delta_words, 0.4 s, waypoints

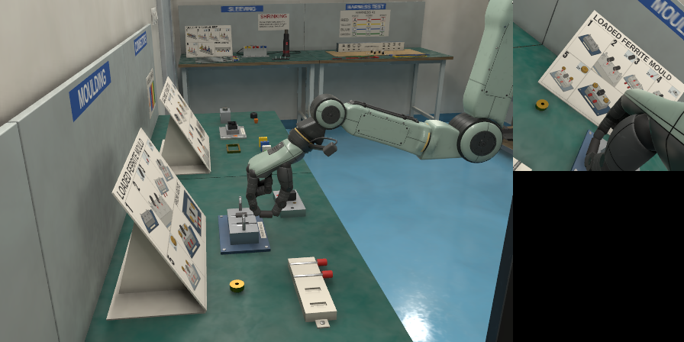R 15 479 1023, -8 100 -1, -99 -8 -11, 13, tips 19 33 149, 21 75 150, 9 54 76, -13 52 68. Base. Camera 597, 0 35 94, 100 1 0

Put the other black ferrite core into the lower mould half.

R left 48 down 6 away 66 tipleft 2 close 13t502512497i501491497m500500499r500500500 B500500500
